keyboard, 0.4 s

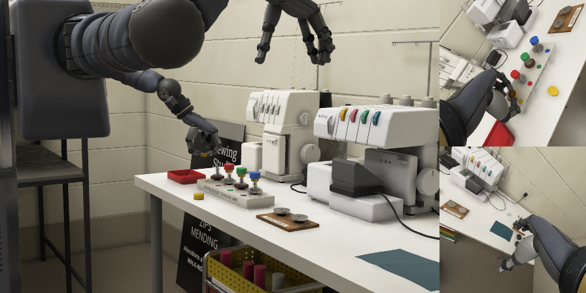R 124 -4 1038, 0 100 0, 91 0 42, 96, tips 15 -12 123, 21 106 124, 4 106 125, -13 107 122, -28 104 102. L -45 286 1689, 0 100 0, -100 0 6, 7, tips 18 -31 106, 18 -63 108, 6 -45 64, -10 -41 58, -21 -41 52. Base. Camera 1134, 0 15 99, 100 -1 0

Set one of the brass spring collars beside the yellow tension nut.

L> a30 f56 s33 e8 x4
